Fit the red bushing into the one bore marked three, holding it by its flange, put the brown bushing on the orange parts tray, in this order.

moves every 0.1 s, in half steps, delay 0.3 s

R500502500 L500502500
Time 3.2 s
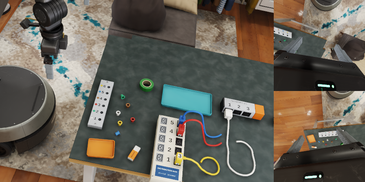C550 R457713440500600500504500600110e401624417 L477714546500600500504500600110e446617598

hold
R501500493500502497500
R502500481501504493500
R503498464502508488500
R504498451503510487500
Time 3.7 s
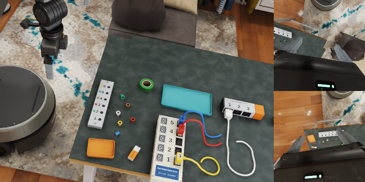C550 R457712440500600500504500600110e401624417 L477714546500600500504500600110e446617598

R504500438504514483500e446524469
R504506431504516480500e439534464
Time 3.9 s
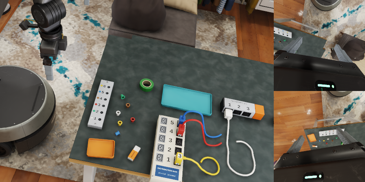C550 R457712437503600500506499600110e399625416 L477714546500600500504500600110e446617598

R502512424505516478500e436548458
R500520420505516478500e437562454
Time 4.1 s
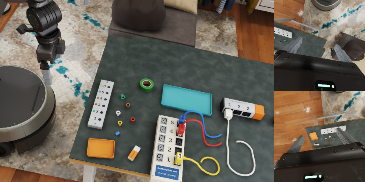C550 R458712432508600502510498599110e395627413 L477714546500600500504500600110e446617598

R500532420505516478500e440576454
R502544427506516479500e449588456
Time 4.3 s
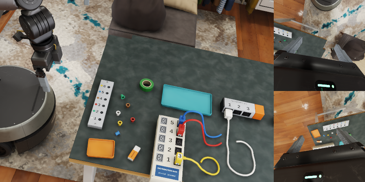C550 R458712424516599503516495599110e389631409 L477714546500600500504500600110e446617598

R508558437506514479500e460598460
R515568447507512482500e473606463
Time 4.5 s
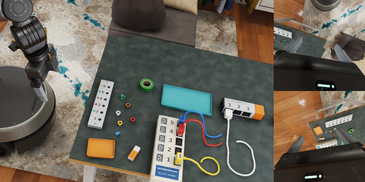C550 R458714416524597504521491597110e383638404 L477714546500600500504500600110e446617598

R525578463505508484500e491610470
R536582481504502488500e507610475
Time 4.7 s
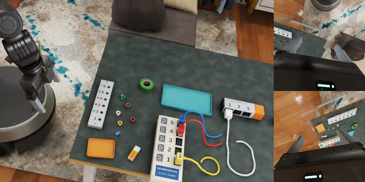C550 R459719409531595505525487596110e377647399 L477714546500600500504500600110e446617598

R547584499503498490500e531610484
R554580516502494491500e544602490
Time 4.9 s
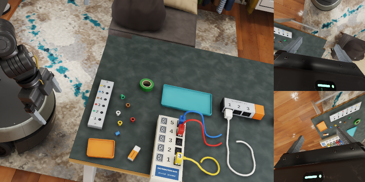C550 R460726404537593506528482594110e374658395 L477714546500600500504500600110e446617598

R563572531498490493500e555594499 Le497496503
R570564541495486493500e569582504
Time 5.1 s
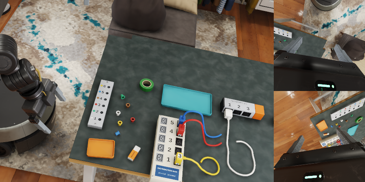C550 R464734402541591508527479594110e375670392 L477714546500600500504500600110e446617598

R578548550492482494500e576564511
R574540552491482495500e575550515
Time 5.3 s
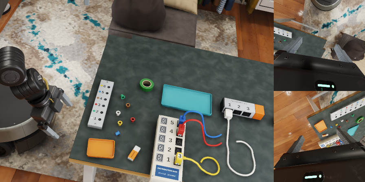C550 R470742404543590510524478595110e379681391 L477714546500600500504500600110e446617598

R571526552489482494500e573540518
R562518551489484494500e569528520
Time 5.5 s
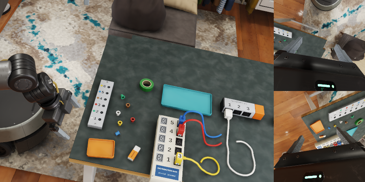C550 R476747407544589510520479596110e386690391 L477714546500600500504500600110e446617598

R554510544488486496500e562516519
R547506538490488497500e551506516
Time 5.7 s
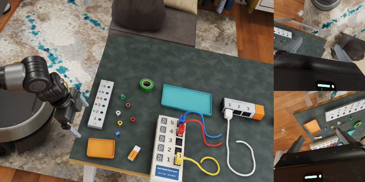C550 R486752414545589511511482598110e394695393 L477714546500600500504500600110e446617598

R536504529491490498500e543502514
R525502520494492498500
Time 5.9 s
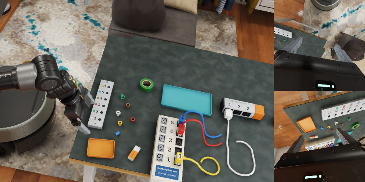C550 R492753419546588510505486599110e401699395 L477714546500600500504500600110e446617598

R514500511
hold
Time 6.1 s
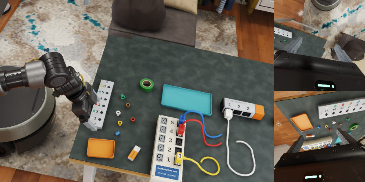C550 R495754422547588509502489599110e406700397 L477714546500600500504500600110e446617598

hold
hold
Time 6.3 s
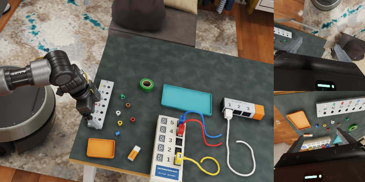C550 R499754424547588508498491600110e410700398 L477714546500600500504500600110e446617598

hold
hold
R499504502
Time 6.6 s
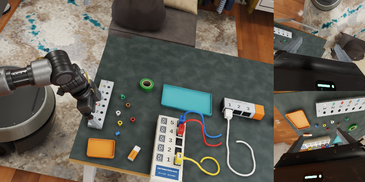C550 R499753425547588508498491600110e410701398 L477714546500600500504500600110e446617598

hold
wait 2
R511504506500500503460e521490506
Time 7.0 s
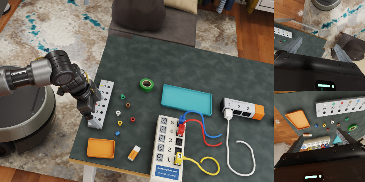C550 R499754425547588508498491600110e410701398 L477714546500600500504500600110e446617598

R525508510498500506460e540488514
R550514520497502510460e573486531
R567520529496502517460e602480549
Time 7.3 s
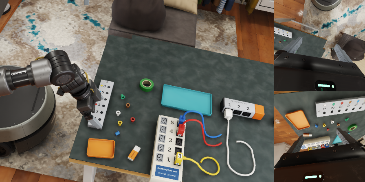C550 R499754425547588508498491600110e410701398 L477714546500600500504500600110e446617598

R583522537495502522460e622466569
R589522539494504523474e627452585
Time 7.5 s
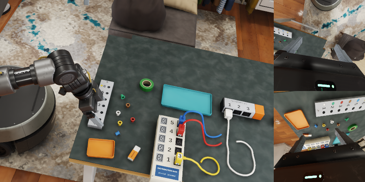C550 R500754425546588509498491600100e414700399 L477714546500600500504500600110e446617598

R589524539492504522500e628448602
R583524534494504521500e620456616
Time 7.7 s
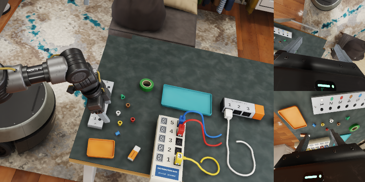C550 R508756428540591507500492600064e424699404 L477714546500600500504500600110e446617598

R570532528493504518500e603474620
R552542522495502516500e586490622
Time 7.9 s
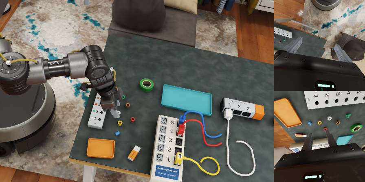C550 R517759432533594505501494600038e437694412 L477714546500600500504500600110e446617598

R530548514496502512500e561502599
R516544505497502510500e542508578 Le494496501
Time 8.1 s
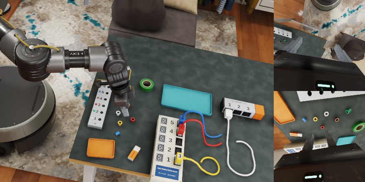C550 R523760435527596503502496600038e449690424 L477714546500600500504500600110e446617598

R504536501
R501524498
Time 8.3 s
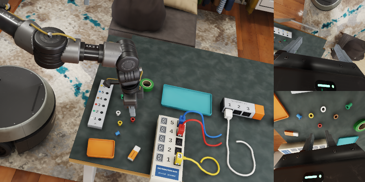C550 R531765438519598501504498600038e458689436 L477714546500600500504500600110e446617598

R501510498
hold
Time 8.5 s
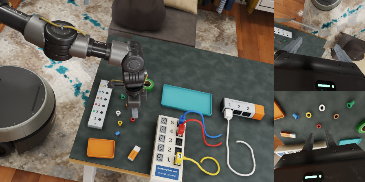C550 R533768439517599500504499600038e463690445 L477714546500600500504500600110e447616598

hold
hold
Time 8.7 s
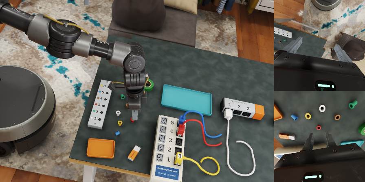C550 R533771439515599500504499600038e464692448 L477715546500600500504500600110e446617598

R500512500
R500522500
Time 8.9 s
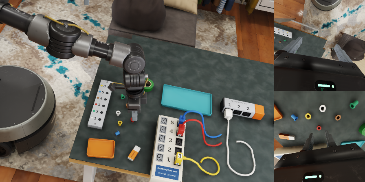C550 R533772439515599500504500600038e464692448 L477714546500600500504500600110e446617598

R500530500
R502530501
